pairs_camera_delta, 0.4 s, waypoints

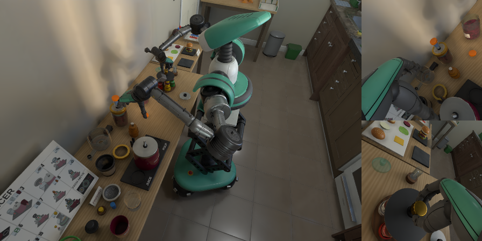R -112 -363 1454, -5 66 75, 54 -61 58, 27, tips 15 26 124, 25 67 126, 7 68 125, -10 43 56, -22 42 51. L -200 -48 885, -6 66 75, 78 49 -38, 96, tips 15 12 123, 21 -106 124, 4 -106 125, -13 -107 122, -28 -104 102. Base. Camera 996, 6 -66 -75

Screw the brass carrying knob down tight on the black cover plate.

R: position x=+1 y=+3 z=+3 rotation rx=-0.3 ry=+0.7 rz=+0.5 grip=-15 thumb thumb_x=+2 thumb_y=+14 thumb_z=-3 index index_x=-2 index_y=-9 index_z=-2 middle middle_x=+0 middle_y=-7 middle_z=-2 ring ring_x=+0 ring_y=+0 ring_z=+0 little little_x=+0 little_y=+0 little_z=+0 | L: position x=+0 y=+0 z=+1 thumb thumb_x=+0 thumb_y=+0 thumb_z=+0 middle middle_x=+0 middle_y=+0 middle_z=+0 | base forward=+0 left=+0 turn_left=+0.0
